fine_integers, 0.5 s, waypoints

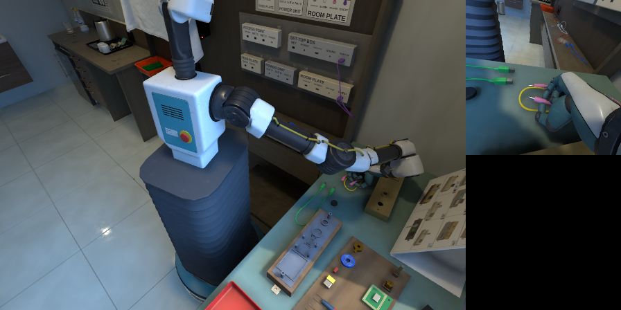R 257 -562 797, -29 29 -91, 58 81 8, 2, tips 19 34 106, 19 58 108, 7 43 74, -10 40 66, -21 39 60. Base. Camera -560 -507 1643, 62 39 -68, 48 -88 -7
25715,-56208,79677,-8193,-26258,-2795,191,1853,3380,10589,1865,5837,10807,665,4306,7382,-986,3988,6604,-2110,3876,5969,0,0,0

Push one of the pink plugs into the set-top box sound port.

25765,-55981,79390,-8178,-26260,-2883,25,1761,3906,10381,1945,5014,10456,667,4306,7082,-986,3988,6305,-2108,3874,5671,-1,-13,2
